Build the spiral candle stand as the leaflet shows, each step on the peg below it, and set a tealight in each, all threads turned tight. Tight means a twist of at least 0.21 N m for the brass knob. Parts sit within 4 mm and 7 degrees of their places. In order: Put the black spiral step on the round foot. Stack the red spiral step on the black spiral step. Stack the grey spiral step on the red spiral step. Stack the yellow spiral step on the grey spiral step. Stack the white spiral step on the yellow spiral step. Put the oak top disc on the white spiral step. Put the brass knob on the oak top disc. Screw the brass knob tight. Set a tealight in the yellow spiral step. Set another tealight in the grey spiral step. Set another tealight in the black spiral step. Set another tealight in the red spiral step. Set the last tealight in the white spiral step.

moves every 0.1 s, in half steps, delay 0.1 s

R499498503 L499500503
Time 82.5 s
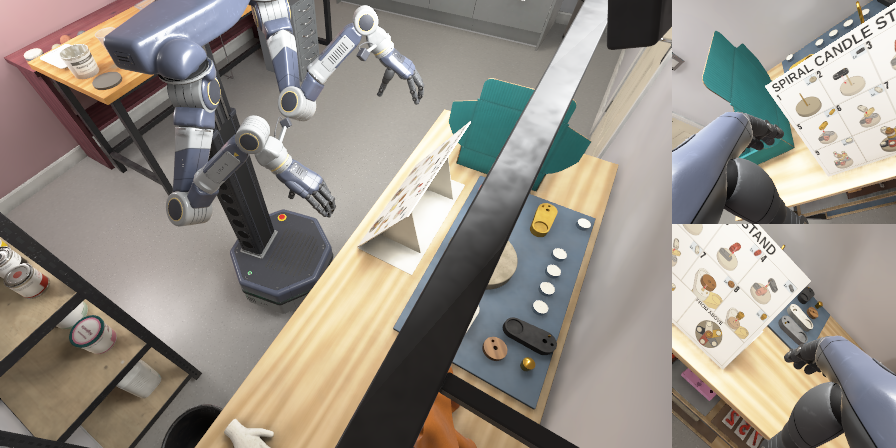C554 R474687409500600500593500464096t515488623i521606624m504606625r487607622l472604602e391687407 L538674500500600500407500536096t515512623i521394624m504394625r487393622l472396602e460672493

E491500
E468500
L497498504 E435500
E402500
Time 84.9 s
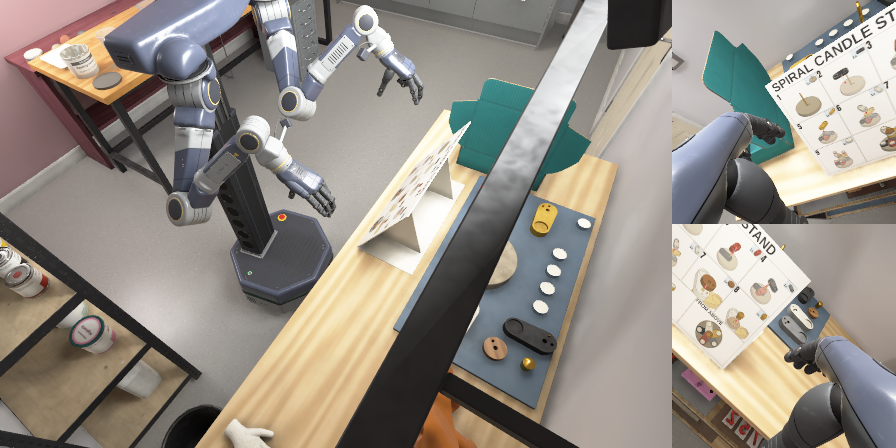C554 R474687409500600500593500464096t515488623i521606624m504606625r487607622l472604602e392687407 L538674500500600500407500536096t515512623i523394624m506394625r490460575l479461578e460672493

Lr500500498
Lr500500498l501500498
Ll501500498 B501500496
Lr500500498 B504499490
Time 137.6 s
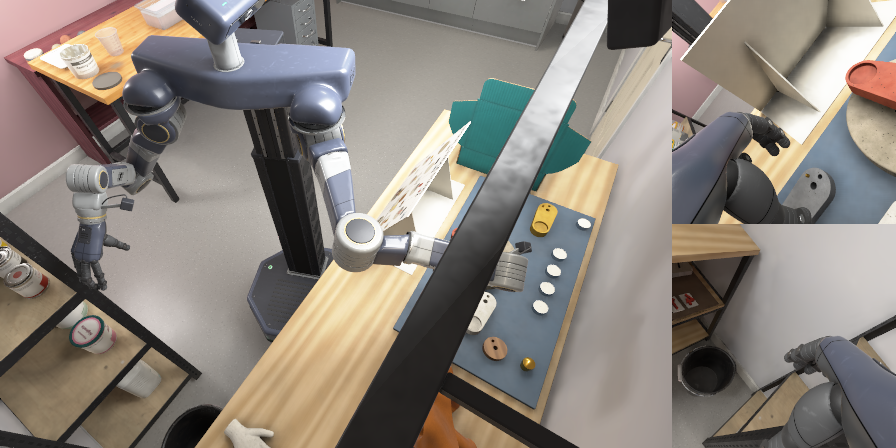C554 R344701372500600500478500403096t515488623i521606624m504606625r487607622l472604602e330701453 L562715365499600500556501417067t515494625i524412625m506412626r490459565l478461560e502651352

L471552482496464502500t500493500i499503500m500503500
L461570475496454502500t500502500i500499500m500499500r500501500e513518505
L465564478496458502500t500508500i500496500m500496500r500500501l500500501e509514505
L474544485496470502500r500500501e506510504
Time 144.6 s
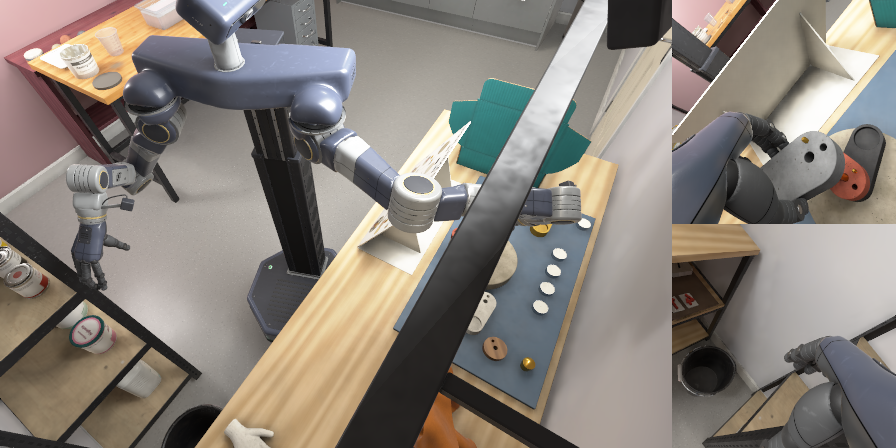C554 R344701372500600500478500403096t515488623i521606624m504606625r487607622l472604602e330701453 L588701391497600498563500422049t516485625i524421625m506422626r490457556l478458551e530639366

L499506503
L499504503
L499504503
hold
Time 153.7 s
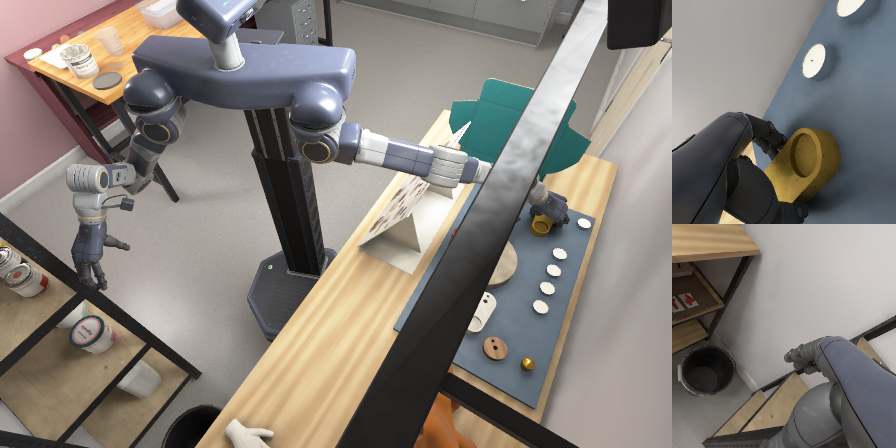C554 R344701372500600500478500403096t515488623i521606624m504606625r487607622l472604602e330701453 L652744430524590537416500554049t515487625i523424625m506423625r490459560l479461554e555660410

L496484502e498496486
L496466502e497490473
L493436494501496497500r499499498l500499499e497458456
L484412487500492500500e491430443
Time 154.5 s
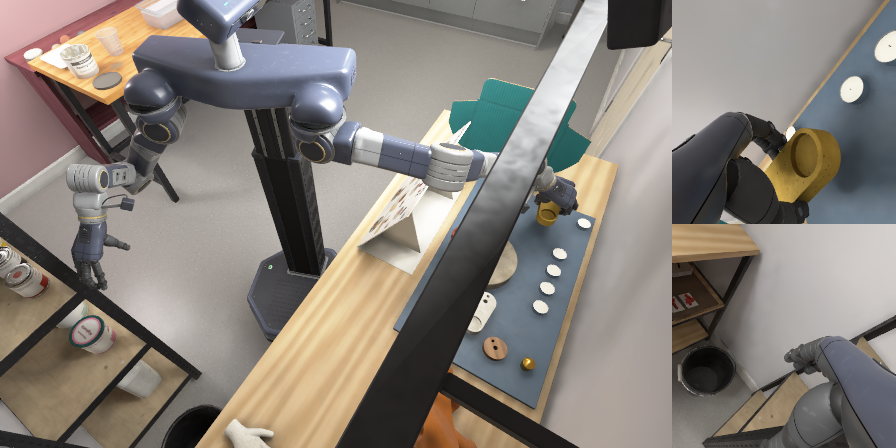C554 R344701372500600500478500403096t515488623i521606624m504606625r487607622l472604602e330701453 L648724426522590538412500548049t516487625i523424625m507423625r490458556l478459552e550642392

L452390464501476502500e444448428
L448394463501472502500
L438408456500468500500e428500420
L430422447500464500500e421520420
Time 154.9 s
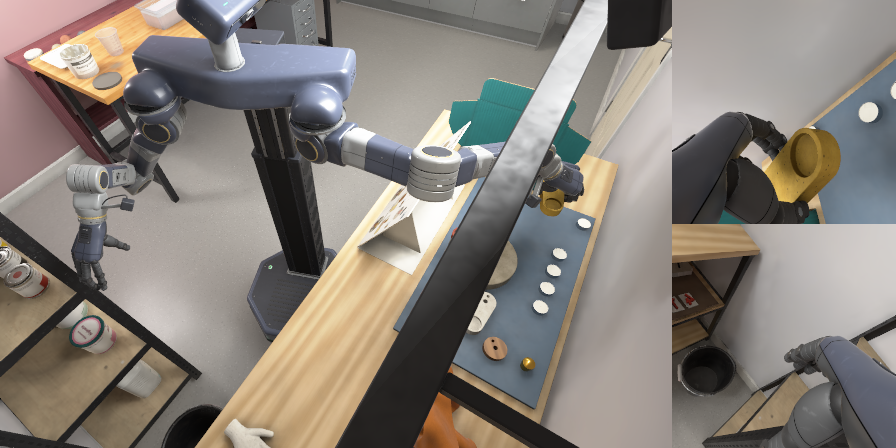C554 R344701372500600500477500403096t515488623i521606624m504606625r487607622l472604602e330702453 L636697417513590542405500530049t516487625i523424625m507423625r490458556l478459551e538630375

L421452435501458502500e417536426
L412480430501454502500
L408504430503452501500
L409516432503450501500t501467492i499517497r500499499l500499499
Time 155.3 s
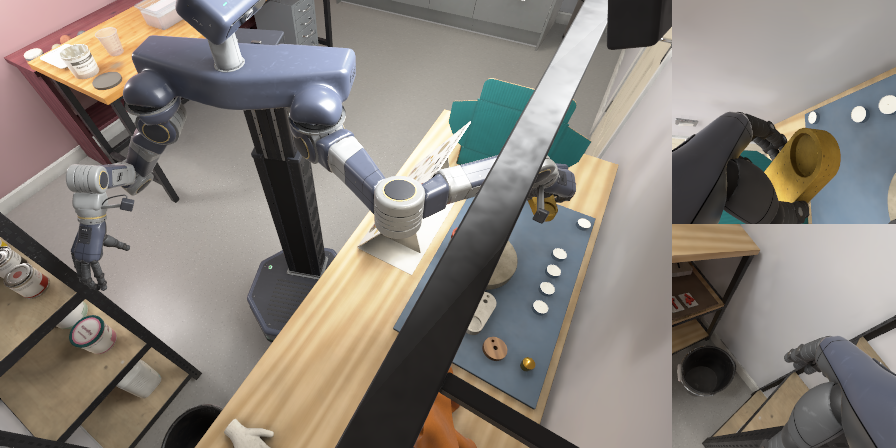C554 R344701372500600500477500403096t515488623i521606624m504606625r487607622l472604602e330701453 L621687405502590543400500504049t516488625i523424625m507423625r490458556l478459551e520637359

L418528439500456500500e436552472
L432534450500464500500e452540483
L455532471501476502500e471534493
L481526491e488522498
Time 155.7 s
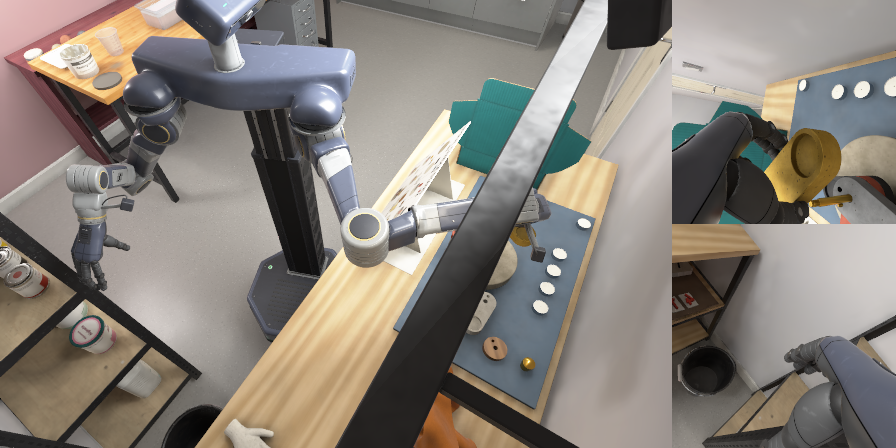C554 R344702372500600500478500403096t515488623i521606624m504606625r487607622l472604602e330702453 L601693390487590541405500469049t516488625i524424626m507423625r490457555l478458551e505650352

L496516500e498512501
Le500500500
hold
hold
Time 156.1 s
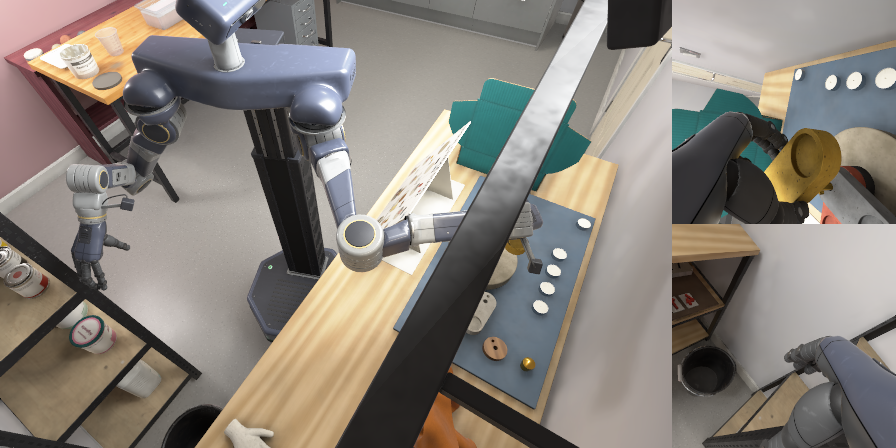C554 R344701372500600500478500403096t515488623i521606624m504606625r487607622l472604602e330702453 L598697388484590541407500465049t515488625i524424626m507423625r490457555l478458551e504652352

hold
hold
L500498504
hold
L499500507500498500500
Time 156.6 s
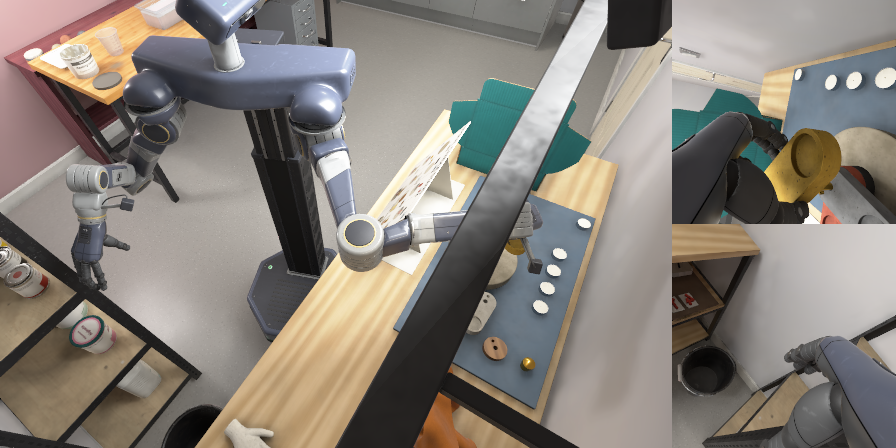C554 R344701372500600500478500403096t515488623i521606624m504606625r487607622l472604602e330702453 L598697388484590541406500465049t515488625i524424626m507423625r490457555l478458551e504652352

L499502507
L499504507
L498506505
L497506503
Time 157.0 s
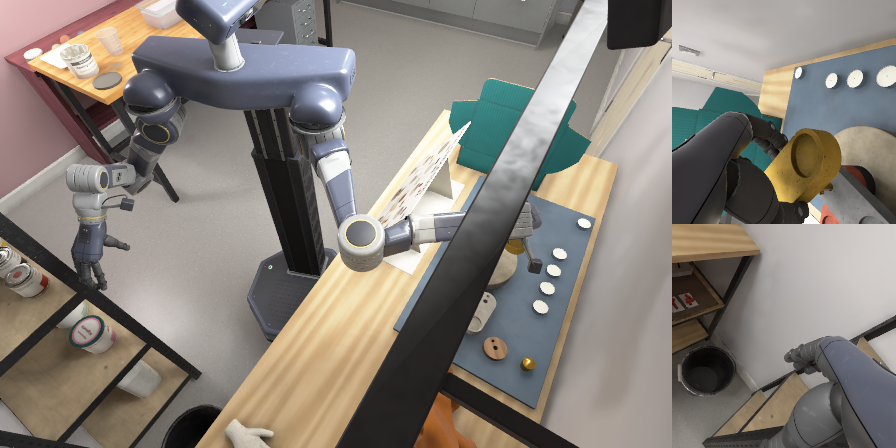C554 R344701372500600500478500403096t515488623i521606624m504606625r487607622l472604602e330702453 L598698389484590541407500464049t515488625i524424626m507423625r490457555l478458551e504653353

L499506503
L499506503
L499506503
L499506503
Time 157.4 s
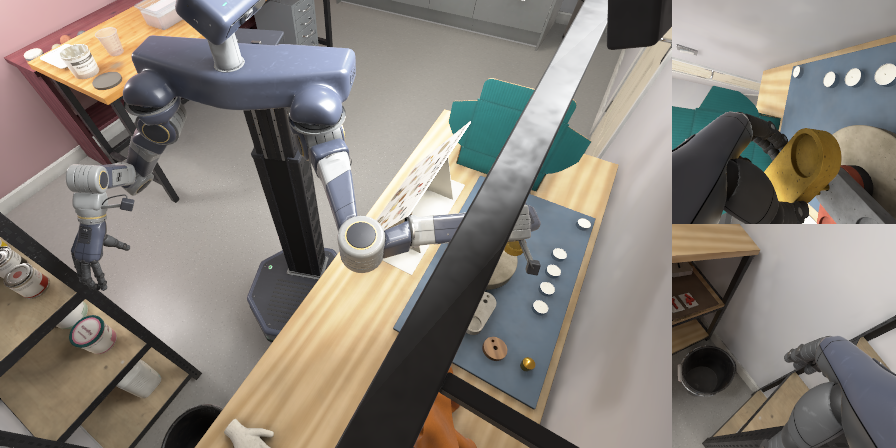C554 R344701372500600500478500403096t515488623i521606624m504606625r487607622l472604602e330702453 L598700389484590541407500464049t515488625i524424626m507423625r490457555l478458551e504654353

L499508503
L499506503
L499502503
L497502503
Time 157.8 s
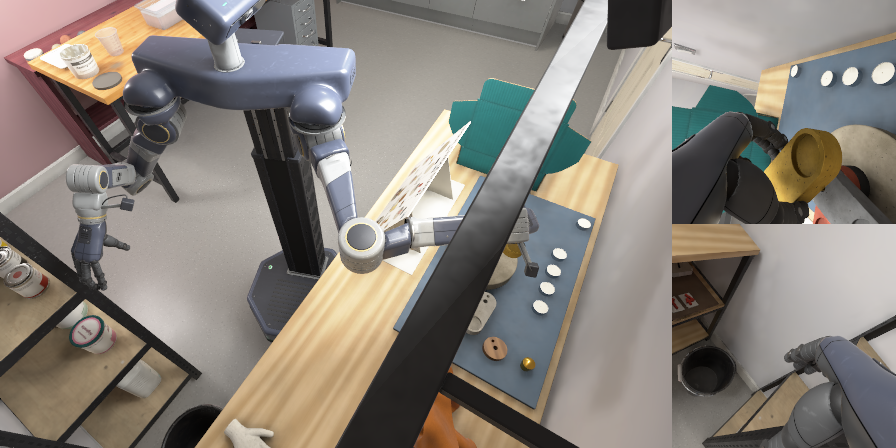C554 R344701372500600500478500403096t515488623i521606624m504606625r487607622l472604602e330702453 L598702389484590541407500464049t515488625i524424626m507423625r490457555l478458551e504656353

hold
hold
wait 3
L497496503
hold
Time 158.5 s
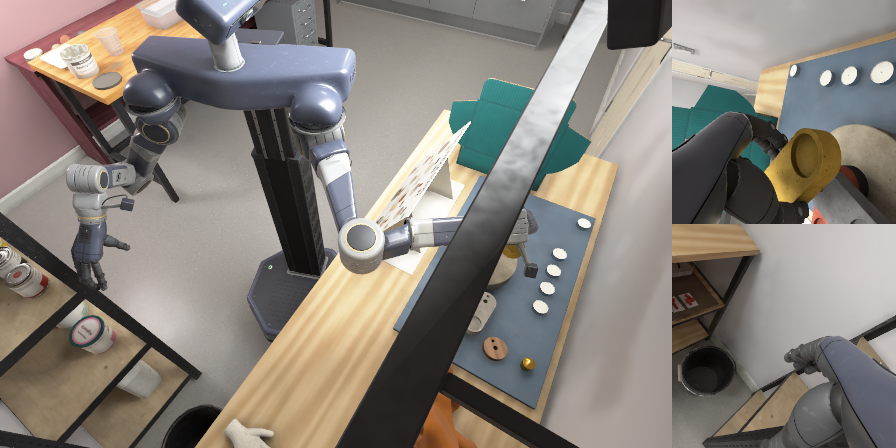C554 R344701372500600500478500403096t515488623i521606624m504606625r487607622l472604602e330702453 L598703389484590541407500464049t515488625i524424626m507423625r490457555l478458551e504656353

hold
L497508503
L497522503
L497540503e497522503
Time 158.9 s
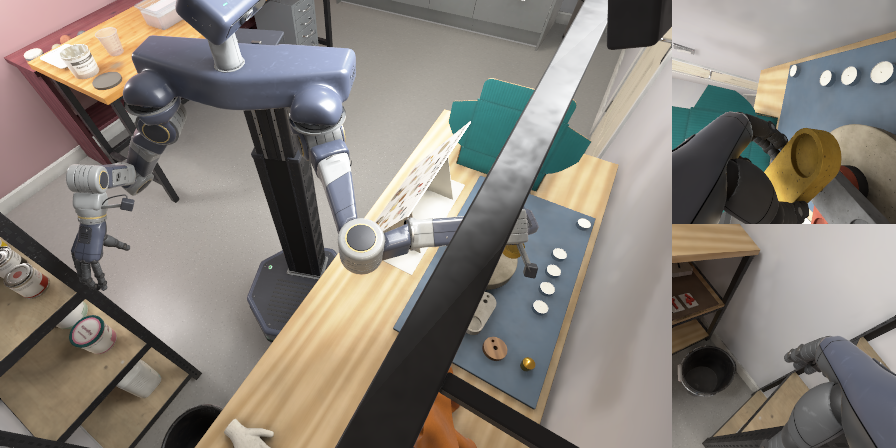C554 R344701372500600500478500403096t515488623i521606624m504606625r487607622l472604602e330702453 L598703389484590541407500464049t516488625i524424626m507423626r490457555l478458551e504657353

L497552503e500524504
L497546503e498524505
L498534505e495520504
L498520505e499512503
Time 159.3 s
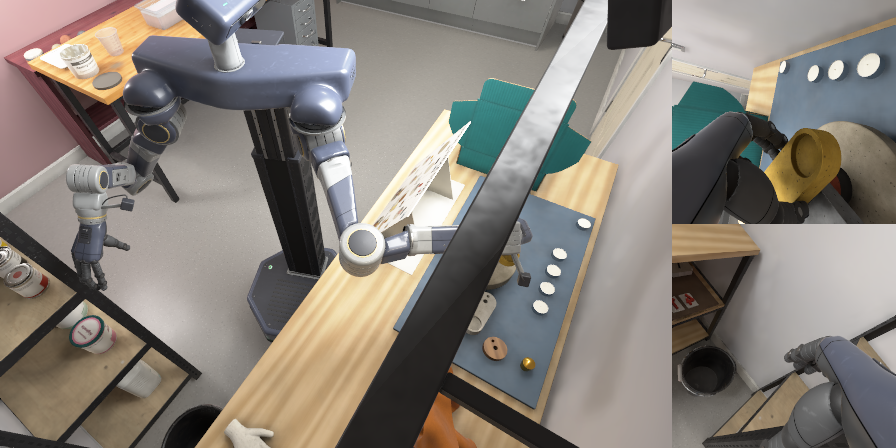C554 R344701372500600500478500403096t515488623i521606624m504606625r487607622l472604602e331702453 L598714389484590541407500464049t515488624i524424626m507423626r490457555l478458551e504662354

L497510503e498506501
Le498502501
hold
hold
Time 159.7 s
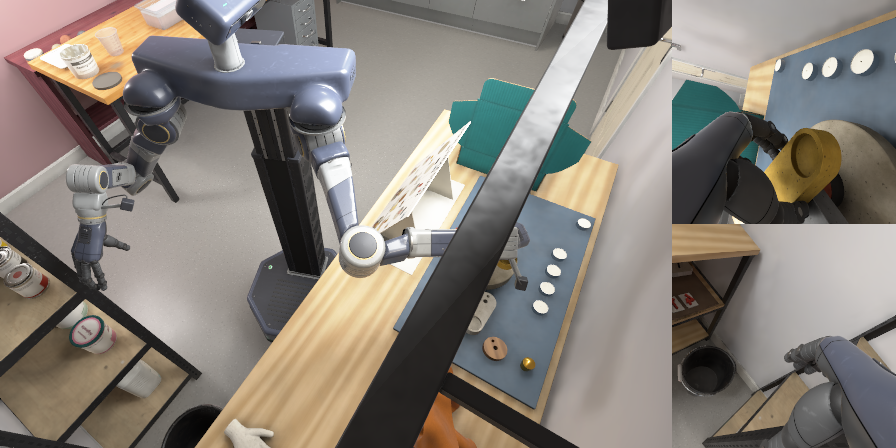C554 R344701372500600500478500403096t515488623i521606624m504606625r487607622l472604602e330702453 L598717389484590541407500464049t516487624i524424626m507423626r490457555l478458551e504663354

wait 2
L497498503t500483498i499508499m499509498
Lt501500500i500501500m500501500
Lt500501500i500499500m500499500
Lt500502500i500497500m500497500
Lt499503500i500496500m500497500
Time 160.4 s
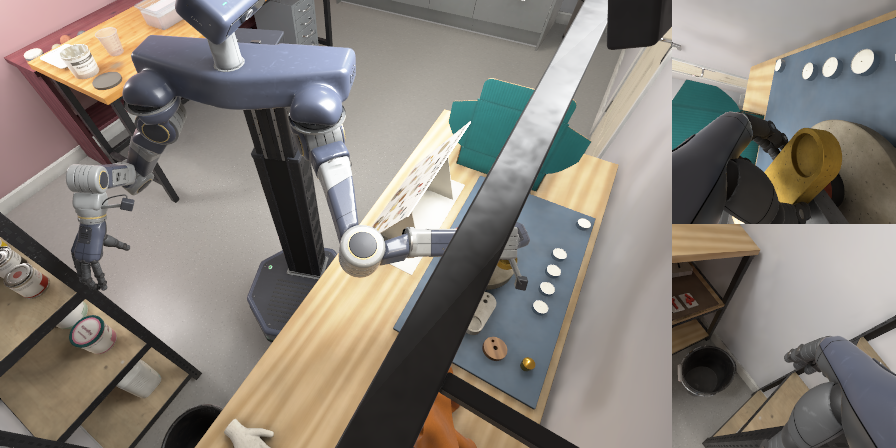C554 R344701372500600500478500403096t515488623i521606624m504606625r487607622l472604602e331701453 L598717389484590541407500464053t516490625i525422626m507421626r490457555l478458551e504663354

Lt499505500i500492500m500493500r500501502l500501501
Lt499502500i499494500m500495500r500502506l501503503
Li499497500m499497500r500501504l501502506
L501492502t500500499i499498500m499498500r500503504l501501503
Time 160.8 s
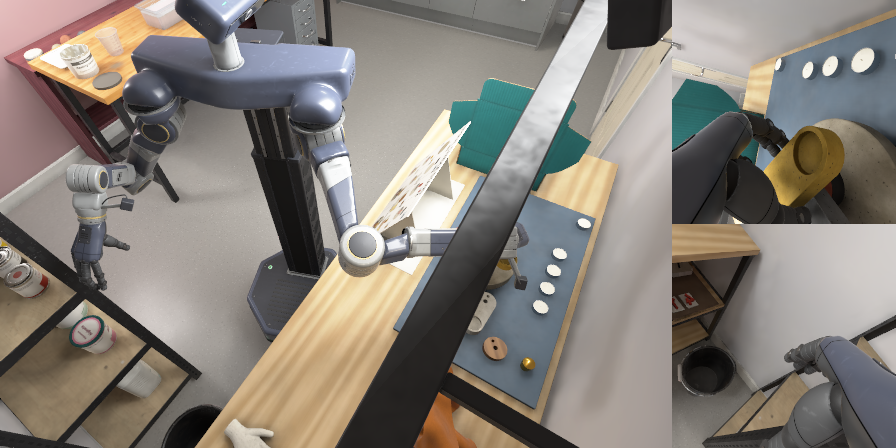C554 R344701372500600500478500403096t515488623i521606624m504606625r487607622l472604602e331701453 L598717389484590541407500464063t515493625i524415626m507415626r490458558l478459552e504663354

L502476499499502498500r500501505l500500502
L506460484497510499500t500502500i500497500m500497500l500500502
L514446460495526498500r500499504e488460488
L516446439490540498500l500500502e480444484
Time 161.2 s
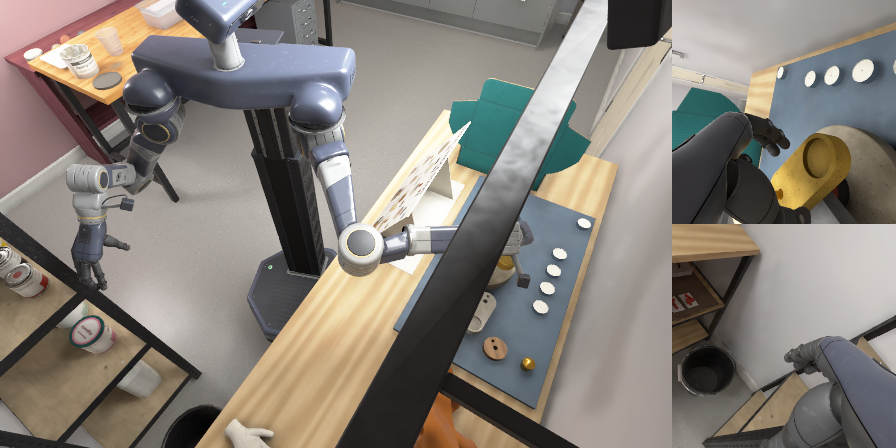C554 R344701372500600500478500403096t515488623i521606624m504606625r487607622l472604602e331701453 L599711386487590541405500470067t515494624i523412626m506413626r490460564l478460557e503661354

L515458422488552498500l500500502
L506476420487558499500
L486498426485558500500l501500501
L468528438486556502500e469442493
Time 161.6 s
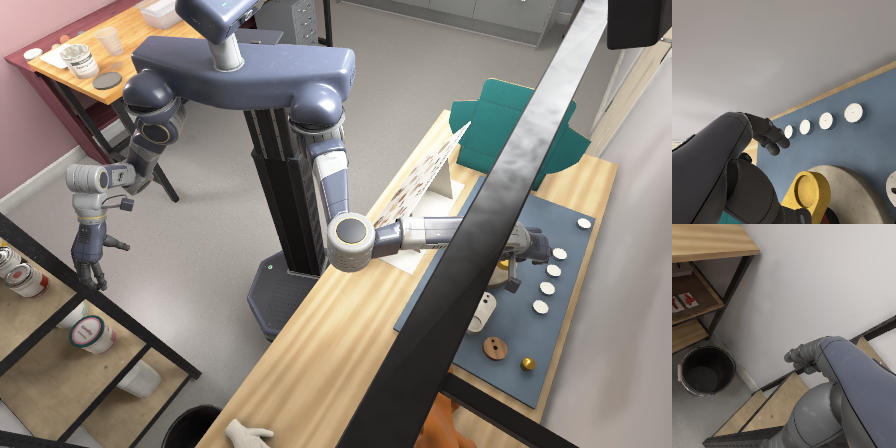C554 R344702372500600500478500403096t515488623i521606624m504606625r487607622l472604602e330702453 L602704371501594535400500504068t515495624i524412626m506412626r490460566l478460559e499649351

L452562448486552504500l501501501
L444586458488548503500
L444596469491542504500
L451588477493534503500
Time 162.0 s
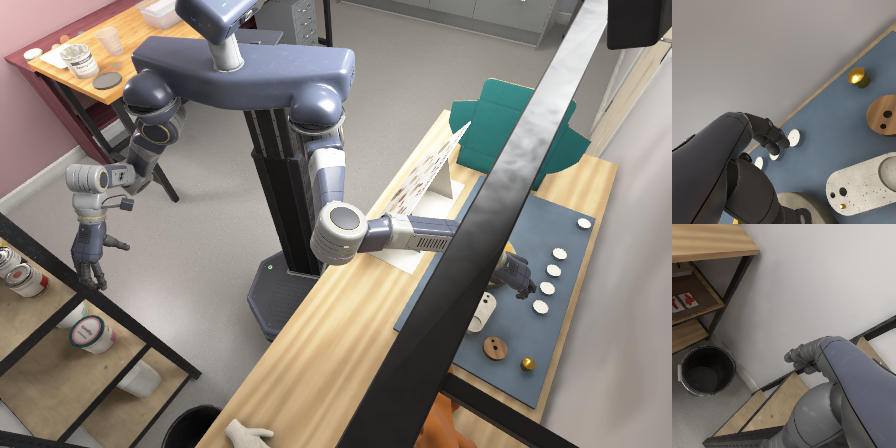C554 R344701372500600500478500403096t515488623i521606624m504606625r487607622l472604602e330702453 L592719357511597522411500545068t515495624i524412626m506412626r490460566l479461560e494640350

L463570483494524502500
L476542490496516502500
L488516496
hold
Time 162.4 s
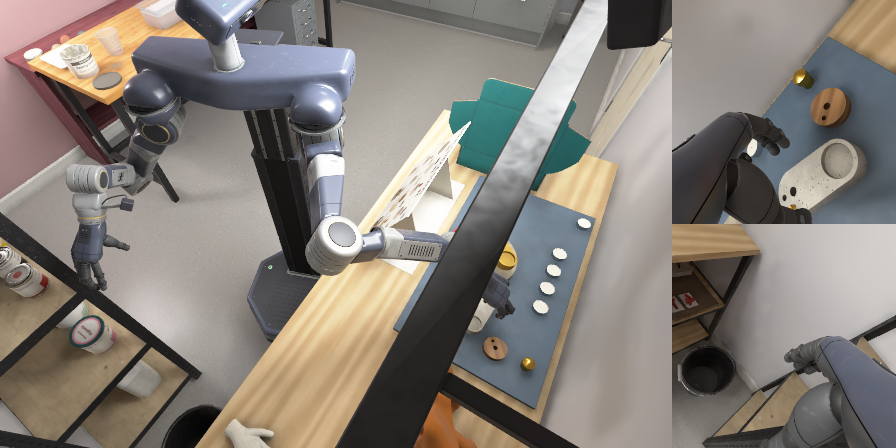C554 R344701372500600500478500403096t515488623i521606624m504606625r487607622l472604602e330702453 L585732353513598517419500559068t515495624i524412626m506412626r490460566l479461560e491649349

hold
hold
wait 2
L503500501
Le504494500
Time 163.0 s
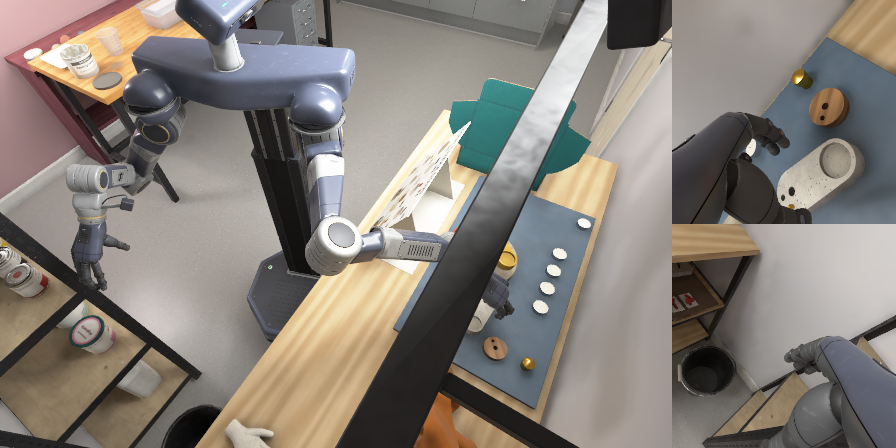C554 R344701372500600500478500403096t515488623i521606624m504606625r487607622l472604602e330702453 L585732353513598517419500559068t515495624i524412626m506412626r490460566l479461560e491650349

hold
hold
hold
L500508500
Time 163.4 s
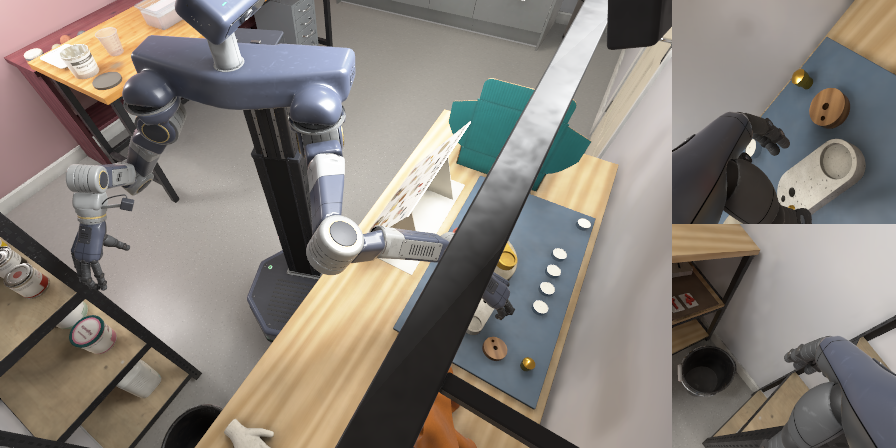C554 R344701372500600500478500403096t515488623i521606624m504606625r487607622l472604602e331702453 L585733353513598517420500559068t515495624i524412626m506412626r490460566l479461560e491649349

L498518501
L499528503
L501532502
L501534502501500502500
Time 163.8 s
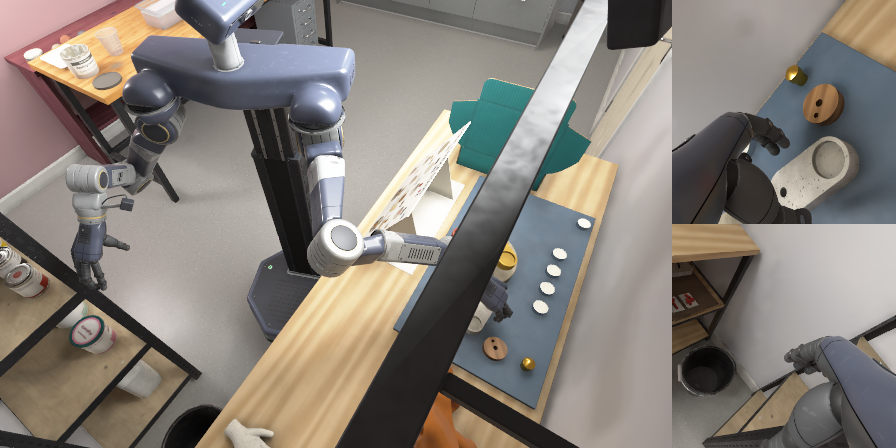C554 R344701372500600500478500403096t515488623i521606624m504606625r487607622l472604602e331702453 L585737353513598517420500559068t515495624i524412626m506412626r490460566l479461560e491652350

L498530501e508516503
L499520503e505510502
L501512502e498508501
L499506503e503506501
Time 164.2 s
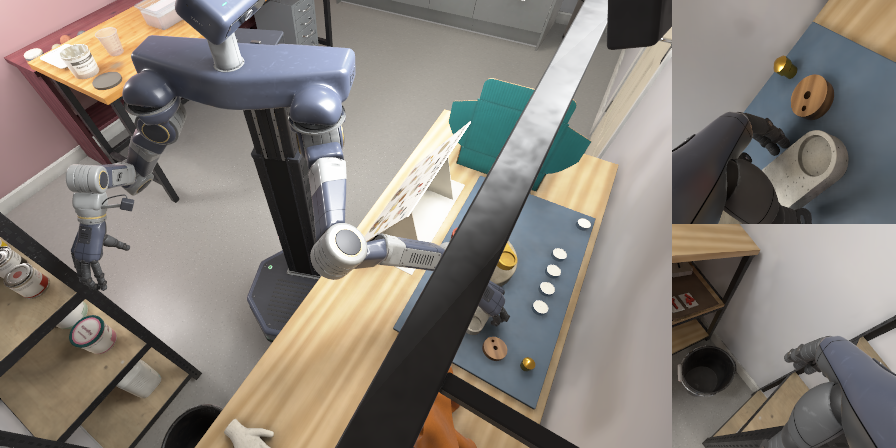C554 R344701372500600500478500403096t515488623i521606624m504606625r487607622l472604602e331702453 L585743353512598517419499559068t515495624i524412626m506412626r490460566l479461560e493656350

hold
hold
Lt500496500i500502500m500504500
Lt500495500i500503500m500505500
Lt500495500m500505500
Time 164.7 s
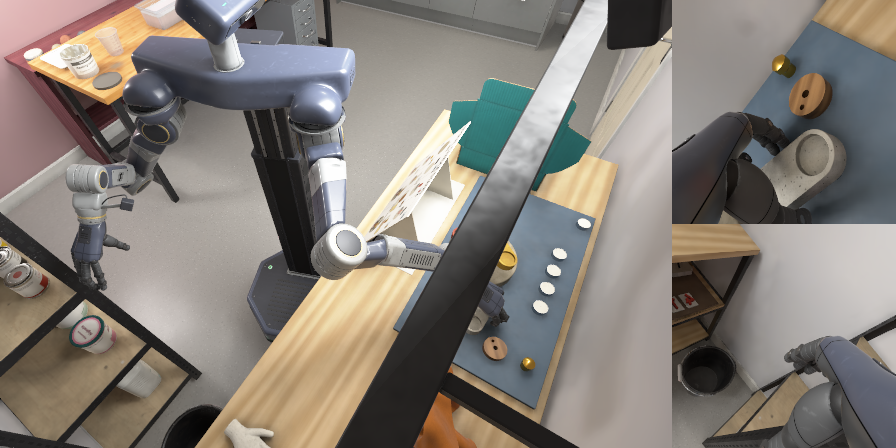C554 R344701372500600500478500403096t515488623i521606624m504606625r487607622l472604602e330702453 L585744353512598517419499559067t515494624i523412626m506413626r490460566l479461560e493657350

Lt500495500i500503500m500505500
Lt500496500i500503500m500506500
Lt500496500i500503500m500506500
Lt500501500i500504500m500501500
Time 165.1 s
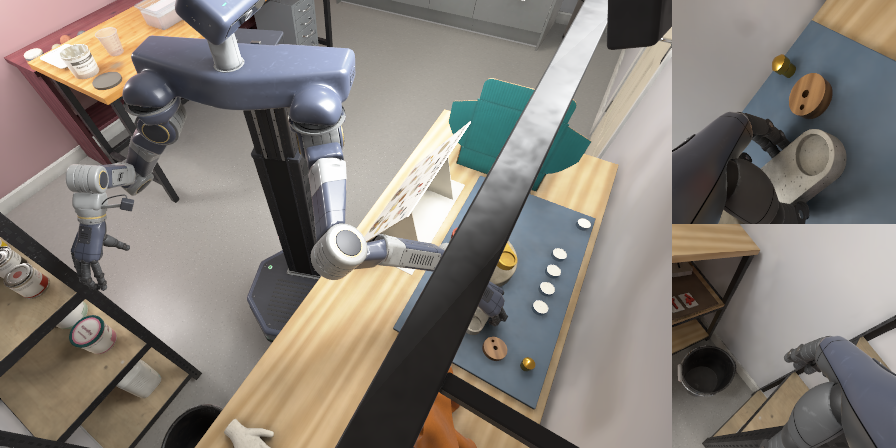C554 R344701372500600500478500403096t515488623i521606624m504606625r487607622l472604602e330702453 L585744353512598517420499559056t515489624i523416626m506420626r490460566l479461560e493657351

Li500504500
Li500504500m500500499
Li500505500
Li500505500
Lt500493499i500503499m500504499
Lt501481498i499508498m500509498r500500497l500500498
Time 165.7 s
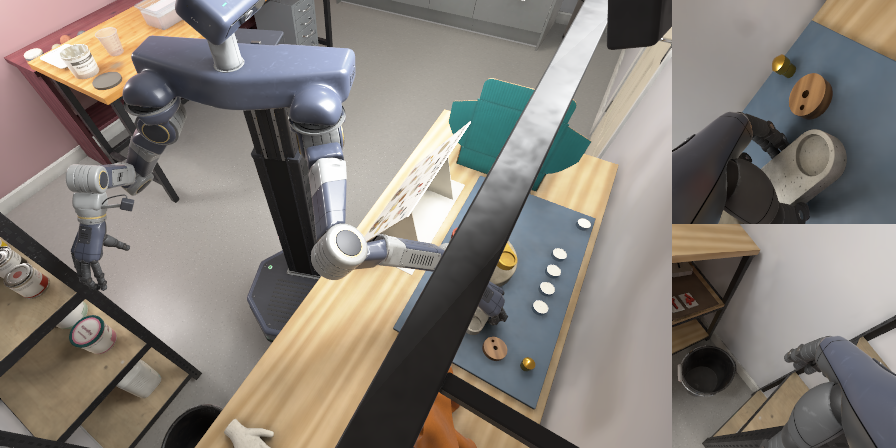C554 R344701372500600500478500403096t515488623i521606624m504606625r487607622l472604602e330702453 L585744353512598517420499559054t515490624i524422626m506420625r490460566l479461560e493657350

Lt502470494i499514497m499514496
Lt502469493i499516497m499515496r500500497l501500497
Lt502468493i499518497m499517496r500500497
Lr500500497l501499497
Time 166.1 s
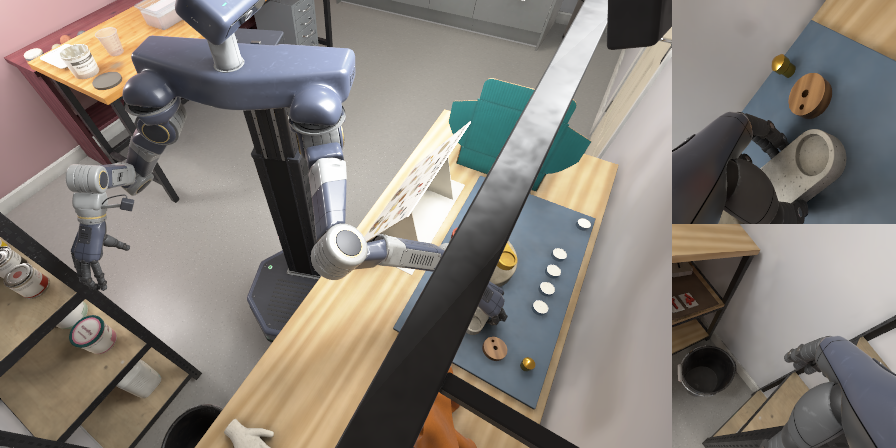C554 R344701372500600500478500403096t515488623i521606624m504606625r487607622l472604602e330702453 L585744353512598517420499559049t515486624i524423625m506422625r490460564l479461558e493657350

Lr500500497
Lr500500497l500500498
Ll500500498
Lr500499497l500500498
hold
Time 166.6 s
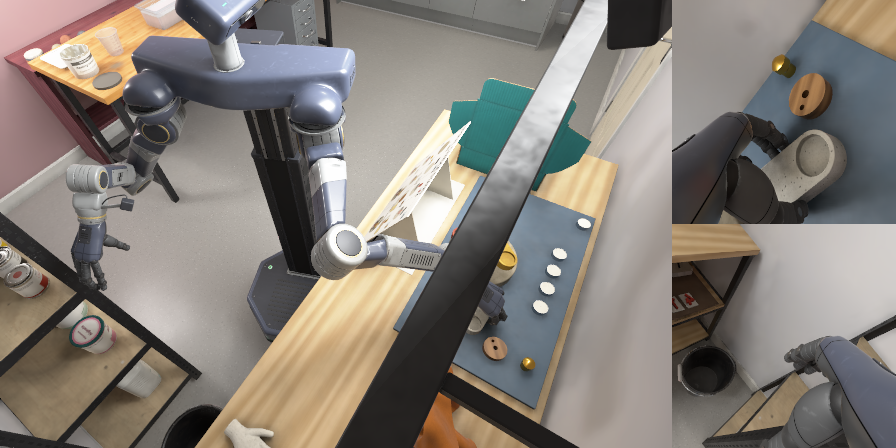C554 R344701372500600500478500403096t515488623i521606624m504606625r487607622l472604602e330702453 L585744353512598517420499559049t515487624i524423625m506422625r490460559l479460553e493657350

Ll500499499
hold
Lr499499499l500499499
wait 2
L497478503r500499499l500499499
L497456503
L501428502e491446493
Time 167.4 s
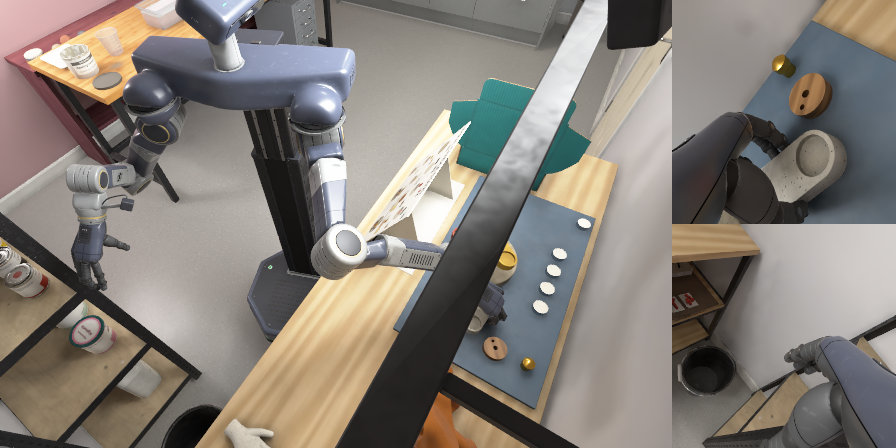C554 R344701372500600500478500403096t515488623i521606624m504606625r487607622l472604602e330702453 L585743353512598518419499559049t515487624i524424625m506423625r490458556l478459551e493656350

L502406504499496498500e493428494
L505396511498486501500e493416499
L508396520500474500500e488416503
L512404530500458500500
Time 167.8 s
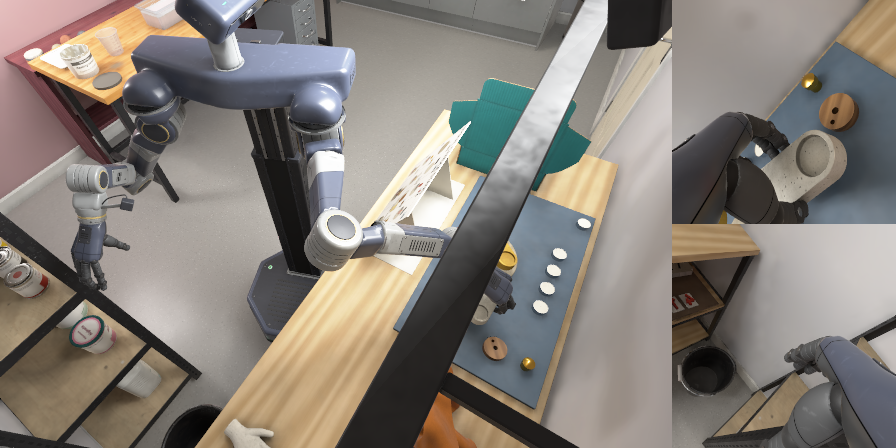C554 R344701372500600500478500403096t515488623i521606624m504606625r487607622l472604602e331701453 L585727354512598517418500557049t515487624i524424625m506423625r490458556l478458551e491642349

L515414537500446500500
L520424542500440500500
L520434544500438500500
L520446544502436499500
